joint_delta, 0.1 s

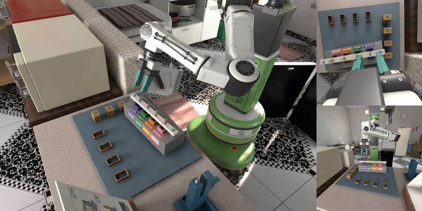R joints -46 70 88 128 -52 -97 -72, 724 -109 189, 40 -3 -91, -7 -100 0, 40. Torso joints 476. Base. Camera 1174 464 724, -52 -54 -66, -74 68 3

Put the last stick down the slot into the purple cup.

R516538445514438468482540 B500500500
